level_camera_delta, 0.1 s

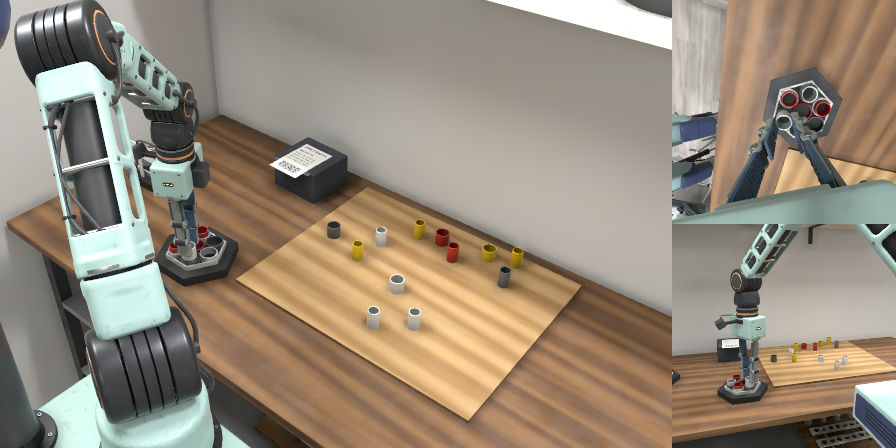R -263 829 1051, 0 100 0, 17 0 99, 26. Base. Camera 907, 1 60 80, 100 -1 0

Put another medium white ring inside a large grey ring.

R501507501500500500497 B500500500
